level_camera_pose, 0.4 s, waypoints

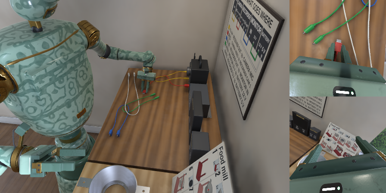R -200 465 324, 99 9 4, 9 -62 -78, 110. L -23 776 1048, -15 88 -46, -95 1 32, 20. Base. Camera 1632, -2 62 79, 100 3 0
R450616331599509504509438422110 L494694512485588454405501532020 B500500500

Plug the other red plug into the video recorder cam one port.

L497679511492588452401500517000
